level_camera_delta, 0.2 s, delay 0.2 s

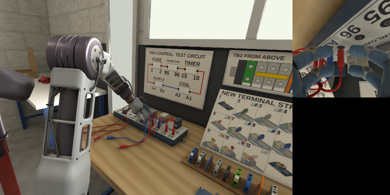R 38 378 734, 66 75 -1, 2 -1 100, 23, tips 18 -20 131, 18 20 131, -18 20 130, -18 -20 131. Base. Camera 1246, 2 32 95, 100 -5 0

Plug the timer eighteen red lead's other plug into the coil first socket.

R502499498500500500486t500507500i500492500m500492500r500510500 B500500500
